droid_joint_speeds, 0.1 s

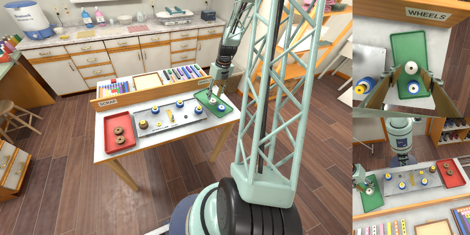R joints 27 41 108 0 31 -27, 686 -337 54, 0 0 -100, 0 -100 0, 70. Torso joints 143. Camera 53 184 707, 61 -22 -76, -33 -94 0

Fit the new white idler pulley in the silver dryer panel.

[0.00, 0.11, 0.00, 0.00, -0.10, 0.00, 0.60, 0.000]
